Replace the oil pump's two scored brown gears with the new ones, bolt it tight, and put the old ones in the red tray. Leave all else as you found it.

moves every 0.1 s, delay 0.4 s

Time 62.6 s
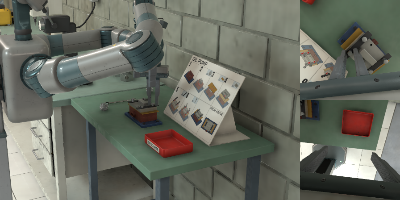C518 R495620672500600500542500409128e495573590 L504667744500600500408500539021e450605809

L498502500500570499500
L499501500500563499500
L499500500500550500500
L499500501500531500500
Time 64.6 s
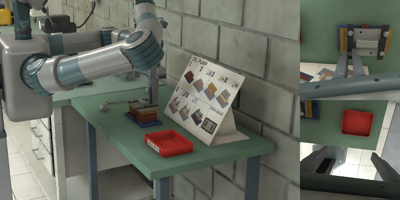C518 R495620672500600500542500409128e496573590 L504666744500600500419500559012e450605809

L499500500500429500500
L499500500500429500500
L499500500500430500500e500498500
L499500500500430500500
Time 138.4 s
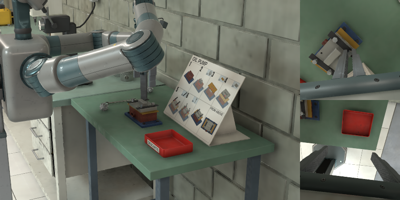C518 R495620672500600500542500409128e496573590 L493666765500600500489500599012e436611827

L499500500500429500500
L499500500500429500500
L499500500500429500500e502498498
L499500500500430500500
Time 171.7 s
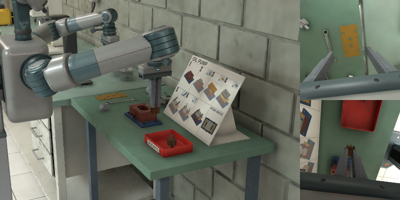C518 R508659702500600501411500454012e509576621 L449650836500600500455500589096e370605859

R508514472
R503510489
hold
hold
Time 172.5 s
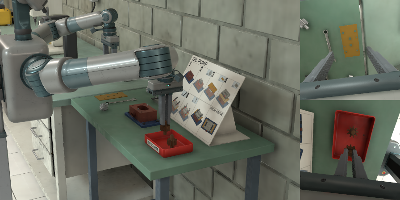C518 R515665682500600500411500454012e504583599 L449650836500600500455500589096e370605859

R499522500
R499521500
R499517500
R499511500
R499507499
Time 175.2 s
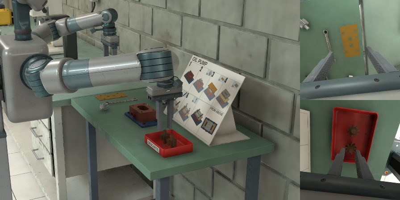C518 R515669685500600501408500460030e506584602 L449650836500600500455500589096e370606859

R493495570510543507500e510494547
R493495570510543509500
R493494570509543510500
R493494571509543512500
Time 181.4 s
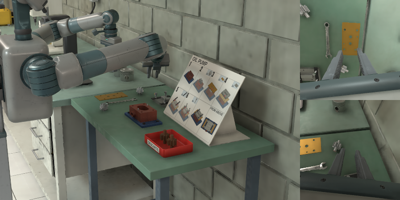C518 R504656827490571570599500515030e502589694 L452653836501600506429496570030e374606858

R527473442 L513510498508456491500
R532474445 L513510498508456490500e516493496
R535474446 L513510498508457489500e518491495
R537475446 L514509498508457488500
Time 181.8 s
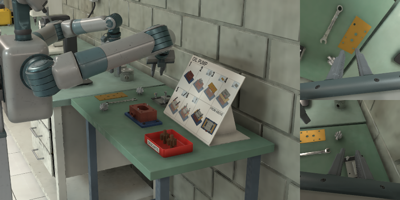C518 R511646804490571570599500515030e509580674 L457656836501599517402498519030e380606857

R536474447 L514509498508457487500
R531479455 L513510498507457486500e520497494
R523483466 L513510498507458485500e521496493
R513490480 L513509498507459484500e520495493
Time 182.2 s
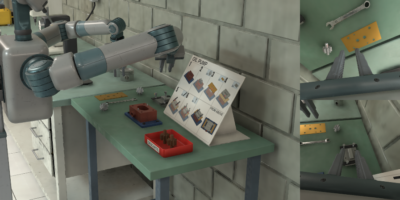C518 R522637786489571570599500515030e512579656 L462659835502596527406510469030e386604856

R505496490 L513509498508459483500e521492492
L513509499507459482500e522495491
L513509498507459481500e523492490
L513509498507460480500e521494491
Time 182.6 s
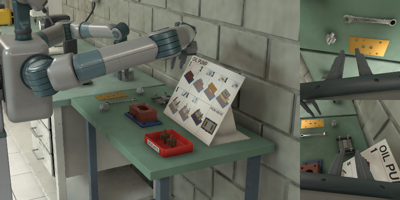C518 R532630773489571570599500515030e513579645 L467663835502593536435529430030e393604854

L513509498507461479500e521499491
L513509498507461478500e522500490
L513510498507461477500e521498490
L513510498507462476500e521493489
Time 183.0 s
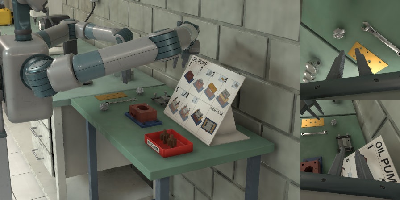C518 R532630772489571570599501515030e513580644 L472666835502589545482545412030e400602851

L513509498507463475500e523494487
L512508498507464474500e521497488
L511507498507464473500e520495488
L510507499506465472500e518499489
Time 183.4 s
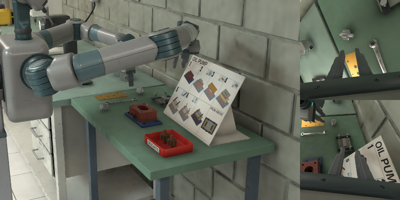C518 R532630772489571570599500515030e513579644 L476669834502585553528550418030e407601847

L510507499506465471500e521495486
L510509498506466471500e520500487
L511511498506467471500e523497484
L509511498505473475500e517501488
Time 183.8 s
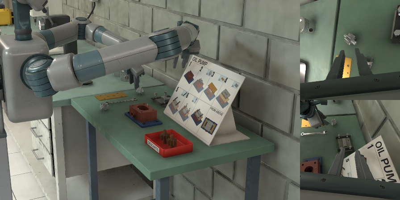C518 R532630772489571570599501515030e513580644 L480671834502579561572541444030e414599844

L506510499504480480500
L502507499503488488500
hold
hold
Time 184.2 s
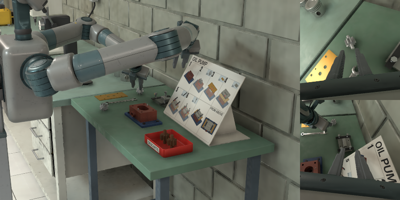C518 R532630772489571570599501515030e513579644 L484674834502574568597514481030e421599839

hold
L499500500
hold
hold
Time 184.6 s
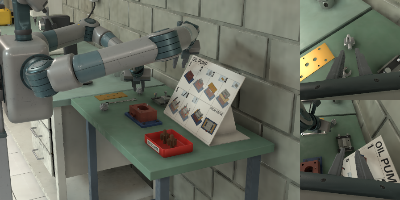C518 R532630772489571570599501515030e513580644 L485676834503571571600501496030e423601838

hold
R499501500 L499500500
R499501501
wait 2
L499500500
R499500499
hold
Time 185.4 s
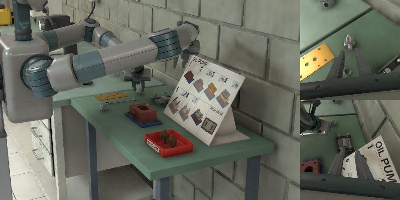C518 R532630772489571570599501515030e513580645 L485676834503571571600501495030e422601838

L499502501
L499505504500500499500
L500509508
L500513513
L501515515
L500515515
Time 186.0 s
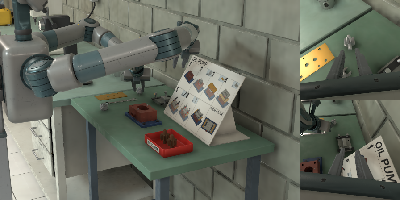C518 R532630772489571570599501515030e513580645 L485677834503571571600501495030e422601838

L500513511
L499508507
L499504503
hold
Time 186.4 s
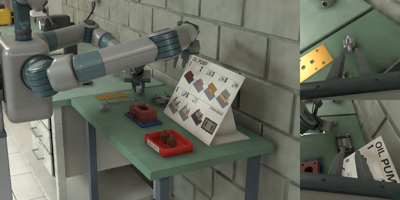C518 R532630772489571570599501515030e513580645 L485681839503571570600500495030e421604840

hold
L499501500500500500470
hold
hold
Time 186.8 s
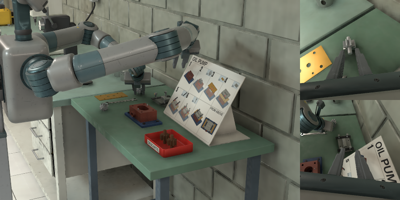C518 R532630772489571570599501515030e513580645 L485683841503571571600500495030e420605840

L499500499
hold
hold
hold
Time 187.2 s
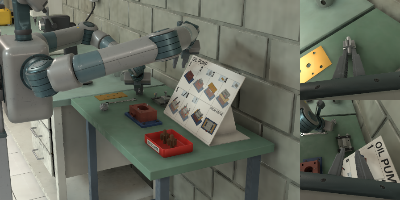C518 R532630772489571570599501515030e513580645 L485683841503571571600500495012e420605840

hold
hold
L500500499
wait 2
L499496499
L499491499
L499484497499500499500e499487500
L500479491496500499500
L501477473487500498500
L501478454476499497500
L502478439468498496500
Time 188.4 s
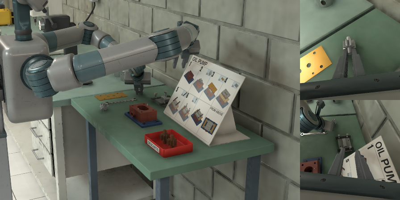C518 R532630773489571570599501515030e513580645 L485681841503571570600500495012e419604841

L503478433465498497500e488493507
L503477430464498497500e491495505
L503476430463498498500e491497505
L503475429463498498500
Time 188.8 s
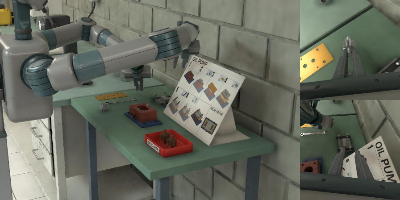C518 R532630772489571570599501515030e513579644 L486674829505585553600496497012e416599842

L502474429463498498500
L502474429463497499500
L502474429463497500500
L503477429463497500500
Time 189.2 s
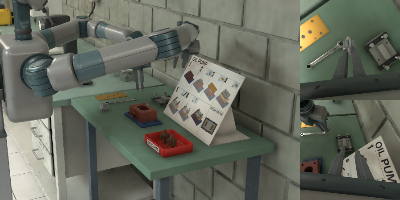C518 R532630772489571570599501515030e513579644 L488666805507599513600492502012e413598844

L503481428463498500500e500528501
L502489427463498501500e501534500
L502495430464498502500
L501504444471499502500
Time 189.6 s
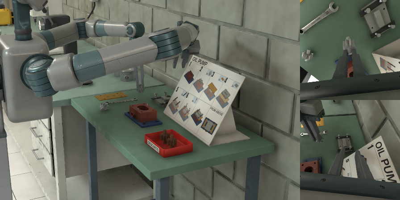C518 R532630772489571570599501515030e513579645 L489657781509596472599493508012e412603845

L501511461480499501500
L500518480489499500500
L499521490
L499519497
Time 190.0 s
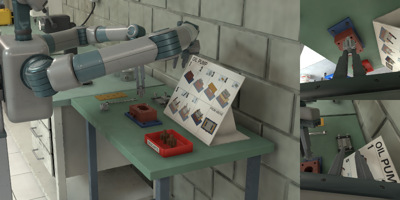C518 R532630772489571570599501515030e513580645 L490654761508579440599498511012e413615845

L499516499
hold
hold
hold
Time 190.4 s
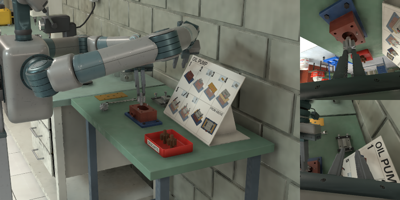C518 R532630773489571570599501515030e513580645 L490660753509571430599500512012e412623844

hold
L500501499
L500502498500501500500
L500503498
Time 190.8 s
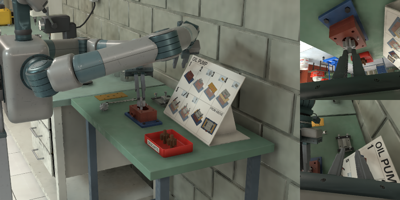C518 R532630772489571570599501515030e513580645 L490663753509571430599500512012e412624844

L500503498
L500503499
L499503499
L499503500
hold
L499502500
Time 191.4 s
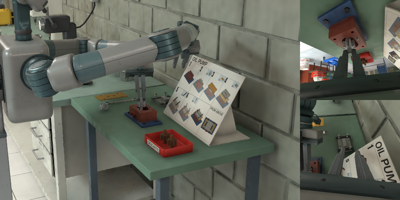C518 R532630772489571570599501515030e513580645 L491664753508571430599500511012e412625844

L499502500
L499503500
L499503500
L499504500
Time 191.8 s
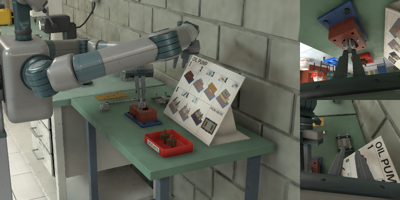C518 R532630772489571570599501515030e513580645 L490665753508571430599500511012e412625844

L499505500
L499506500
L499507499
L499506499
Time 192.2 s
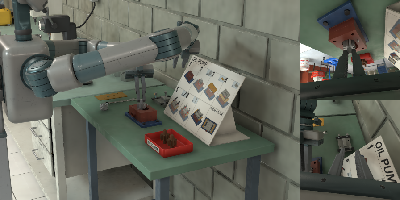C518 R532630773489571570599501515030e513580645 L490666753508571430599500511012e412626844

L499507499
L499507499
L499507500
L499506500
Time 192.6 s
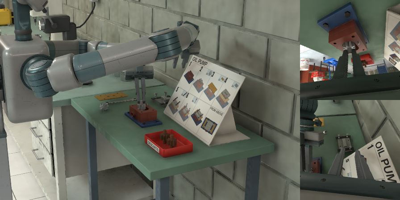C518 R532630772489571570599501515030e513580645 L490668753508571430599500512012e412627844

hold
hold
hold
L499500500
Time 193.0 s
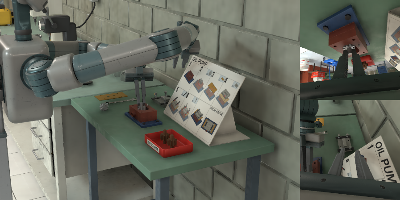C518 R532630772489571570599501515030e513580645 L490670753508571430599500511012e412628844

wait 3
L499501499500500500510
L499501499500500500508
hold
hold
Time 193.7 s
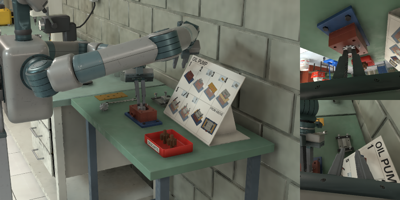C518 R532630772489571570599501515030e513580645 L490670753508571430599500511012e412628844

hold
hold
R496500490498500499500 L499497503
R494501478495499498500 L498494508501501500510
